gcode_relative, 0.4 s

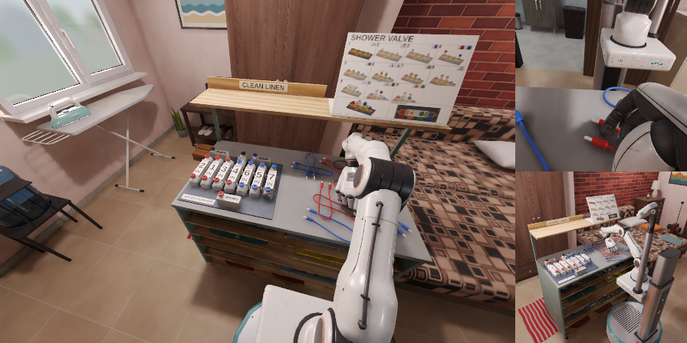R 574 -171 880, -14 -41 -90, -93 36 -2, 44, tips 19 22 174, 21 111 176, 9 62 105, -14 57 94, -30 56 84. Base. Head 14 43. Camera 23 175 1541, 71 17 -69, 23 -97 0

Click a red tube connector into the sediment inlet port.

G91 G1 X-17.5 Y6.8 Z0.4 A0.0 B0.0 C0.0 S43.1
M100 (thumb) 1.2 -0.1 0.5
